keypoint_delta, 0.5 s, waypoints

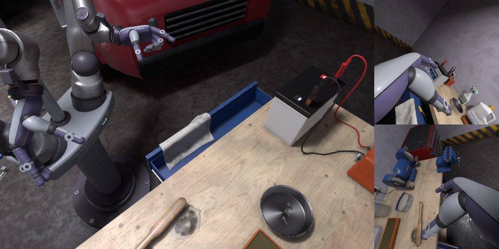R -295 474 259, 69 60 -41, -71 45 -54, 106, tips 16 -12 136, 28 115 137, 6 111 138, -17 114 134. L -109 484 673, 58 15 -80, -81 9 -57, 71, tips 17 12 136, 28 -114 137, 5 -36 99, -11 -31 89. Camera 1654, -1 80 60, 100 2 0

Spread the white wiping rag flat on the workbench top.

R500500500476516482524485518m500425461r506418456 L500500500496500497504500502t500500500i500500500m500499500r500500499
